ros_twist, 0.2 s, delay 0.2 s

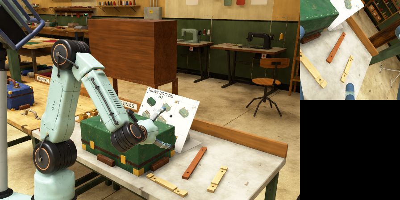R 151 -331 314, 96 -7 -27, 0 -97 25, 142, tips 0 -82 147, 71 41 147, -71 41 147. Base. Camera -858 -655 774, 90 31 -31, 32 -95 -1

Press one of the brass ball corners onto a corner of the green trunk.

twist: {linear: {x: 0.200, y: -0.009, z: -0.005}, angular: {x: -0.37, y: 0.59, z: 0.10}}
gripper: {position: 0.142}
thumb: {thumb_x: 0.000, thumb_y: 0.000, thumb_z: 0.000}
index: {index_x: 0.000, index_y: 0.000, index_z: 0.000}
middle: {middle_x: 0.000, middle_y: 0.000, middle_z: 0.000}
cmd_vel: {linear: {x: 0.000, y: 0.000}, angular: {z: 0.00}}
